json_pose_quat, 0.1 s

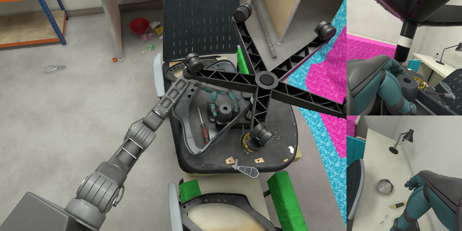R 548 19 1190, 0 0 -100, 100 0 0, 96, tips 15 -12 123, 21 106 124, 4 106 125, -13 107 122. L 253 797 911, 56 -60 -57, -80 -55 -21, 75, tips 15 -2 124, 21 -92 126, 4 -92 126, -13 -92 121. Base. Camera 340 200 1890, -25 43 -87, 89 46 -3
{"right": {"position": [0.548, 0.019, 1.190], "rotation": [0.000, -0.707, -0.707, 0.000], "gripper": 0.096, "thumb": [0.015, -0.012, 0.123], "index": [0.021, 0.106, 0.124], "middle": [0.004, 0.106, 0.125], "ring": [-0.013, 0.107, 0.122]}, "left": {"position": [0.253, 0.797, 0.911], "rotation": [0.127, 0.759, -0.455, 0.448], "gripper": 0.075, "thumb": [0.015, -0.002, 0.124], "index": [0.021, -0.092, 0.126], "middle": [0.004, -0.092, 0.126], "ring": [-0.013, -0.092, 0.121]}, "base": [0.000, 0.000, 0.000]}

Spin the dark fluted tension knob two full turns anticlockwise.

{"right": {"position": [0.548, 0.018, 1.190]}, "left": {"position": [0.253, 0.798, 0.911], "rotation": [0.160, 0.725, -0.509, 0.436], "ring": [-0.013, -0.092, 0.122]}}
